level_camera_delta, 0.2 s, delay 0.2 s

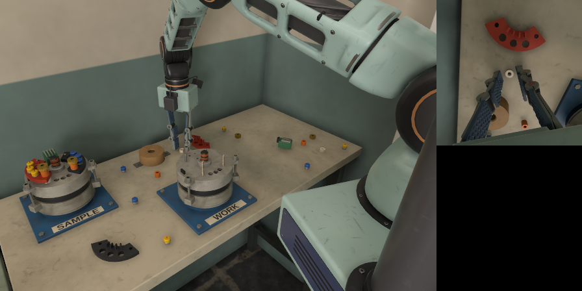R -110 486 815, 0 100 -1, 92 0 -39, 29. Base. Camera 513, 0 52 86, 100 0 0

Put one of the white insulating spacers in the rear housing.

R501505500500500500500 B500500500
